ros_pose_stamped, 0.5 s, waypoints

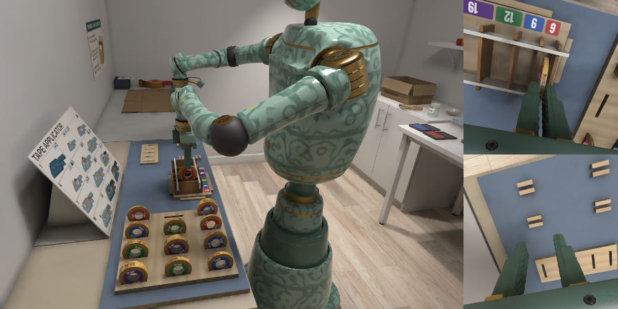R 430 -365 176, -1 -1 -100, -4 100 -1, 30. L 422 24 134, 0 0 -100, -6 100 0, 6. Base. Camera 448 948 602, -17 -89 -43, -99 17 4
right_pose: {position: {x: 0.4304, y: -0.3645, z: 0.1757}, orientation: {x: 0.019, y: -1.000, z: 0.004, w: 0.005}}
right_gripper: {position: 0.0300}
left_pose: {position: {x: 0.4219, y: 0.0245, z: 0.1343}, orientation: {x: -0.029, y: 1.000, z: 0.001, w: 0.000}}
left_gripper: {position: 0.0056}
base: {forward: 0.0000, left: 0.0000, turn_left: 0.000}

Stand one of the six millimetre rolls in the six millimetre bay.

right_pose: {position: {x: 0.4304, y: -0.3646, z: 0.1756}, orientation: {x: 0.019, y: -1.000, z: 0.004, w: 0.005}}
left_pose: {position: {x: 0.4214, y: 0.0221, z: 0.0984}, orientation: {x: -0.028, y: 1.000, z: 0.001, w: 0.001}}
left_gripper: {position: 0.0061}
base: {forward: 0.0001, left: 0.0000, turn_left: 0.000}
